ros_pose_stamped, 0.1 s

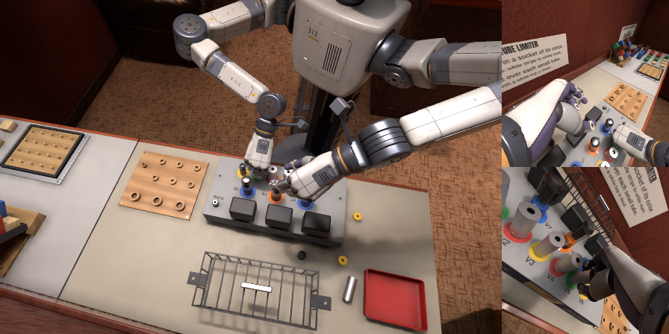R 496 57 100, 16 -17 -97, 82 58 3, 12, tips 13 28 124, 15 65 124, 6 45 62, -10 43 56, -22 42 51. L 547 184 315, 4 -64 -77, -100 -2 -4, 23, tips 15 -20 124, 15 -74 126, 6 -44 74, -10 -40 66, -21 -39 60. Base. Camera 775 334 854, -32 -35 -88, -69 73 -4
right_pose: {position: {x: 0.4956, y: 0.0565, z: 0.1001}, orientation: {x: 0.459, y: 0.881, z: -0.039, w: 0.110}}
right_gripper: {position: 0.0120}
right_thumb: {thumb_x: 0.0128, thumb_y: 0.0281, thumb_z: 0.1238}
right_index: {index_x: 0.0151, index_y: 0.0649, index_z: 0.1242}
right_middle: {middle_x: 0.0065, middle_y: 0.0453, middle_z: 0.0616}
right_ring: {ring_x: -0.0101, ring_y: 0.0433, ring_z: 0.0557}
right_little: {little_x: -0.0218, little_y: 0.0418, little_z: 0.0512}
left_pose: {position: {x: 0.5465, y: 0.1837, z: 0.3148}, orientation: {x: 0.667, y: -0.664, z: 0.254, w: 0.224}}
left_gripper: {position: 0.0235}
left_thumb: {thumb_x: 0.0150, thumb_y: -0.0202, thumb_z: 0.1243}
left_index: {index_x: 0.0149, index_y: -0.0738, index_z: 0.1257}
left_middle: {middle_x: 0.0064, middle_y: -0.0436, middle_z: 0.0740}
left_ring: {ring_x: -0.0099, ring_y: -0.0402, ring_z: 0.0660}
left_little: {little_x: -0.0213, little_y: -0.0393, little_z: 0.0597}
base: {forward: 0.0000, left: 0.0000, turn_left: 0.000}

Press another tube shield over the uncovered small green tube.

right_pose: {position: {x: 0.4946, y: 0.0543, z: 0.0819}, orientation: {x: 0.458, y: 0.882, z: -0.047, w: 0.104}}
right_gripper: {position: 0.0000}
right_thumb: {thumb_x: 0.0160, thumb_y: 0.0400, thumb_z: 0.1215}
right_index: {index_x: 0.0163, index_y: 0.0566, index_z: 0.1227}
right_middle: {middle_x: 0.0064, middle_y: 0.0446, middle_z: 0.0626}
right_ring: {ring_x: -0.0104, ring_y: 0.0427, ring_z: 0.0559}
right_little: {little_x: -0.0211, little_y: 0.0410, little_z: 0.0520}
left_pose: {position: {x: 0.5494, y: 0.1840, z: 0.3142}, orientation: {x: 0.667, y: -0.663, z: 0.253, w: 0.225}}
left_gripper: {position: 0.0239}
left_thumb: {thumb_x: 0.0151, thumb_y: -0.0201, thumb_z: 0.1243}
left_index: {index_x: 0.0154, index_y: -0.0738, index_z: 0.1257}
left_middle: {middle_x: 0.0064, middle_y: -0.0437, middle_z: 0.0743}
left_ring: {ring_x: -0.0099, ring_y: -0.0403, ring_z: 0.0657}
left_little: {little_x: -0.0211, little_y: -0.0393, little_z: 0.0598}
base: {forward: 0.0000, left: -0.0001, turn_left: 0.000}
